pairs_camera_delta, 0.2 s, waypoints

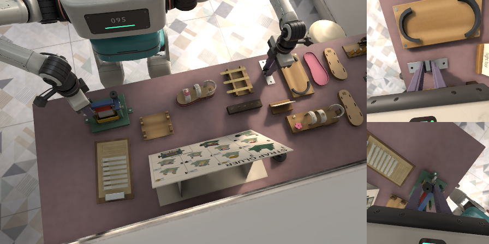R -337 -44 917, -4 34 94, -60 -76 25, 34. L 366 -223 1136, -4 34 94, 24 92 -32, 22. Base. Camera 999, 4 -33 -94

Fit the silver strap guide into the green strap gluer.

R: position x=+0 y=-1 z=+0 rotation rx=+0.1 ry=-0.1 rz=+0.0 grip=-1 | L: position x=+0 y=+0 z=-1 rotation rx=+0.3 ry=+0.3 rz=+0.7 grip=-6 | base forward=+0 left=+0 turn_left=+0.0
